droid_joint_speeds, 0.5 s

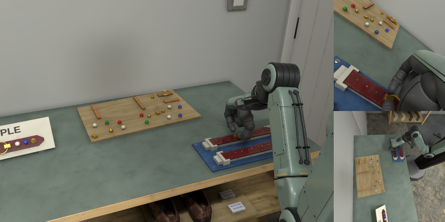R joints 38 6 129 10 -99 -12, 476 -241 875, 0 0 -100, 93 -36 0, 7, tips 22 37 128, 24 75 131, 8 52 89, -13 48 80. Torso joints 577. Base. Camera -10 431 1393, 68 -56 -48, -64 -77 -1

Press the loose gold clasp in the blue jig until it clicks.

[0.05, -0.07, 0.11, 0.03, -0.05, -0.02, 0.94, 0.000, 0.000, 0.000, 0.000, 0.000, 0.000, 0.000, 0.000, 0.000, 0.000, 0.000, 0.000, 0.000, 0.000, 0.000, 0.000]
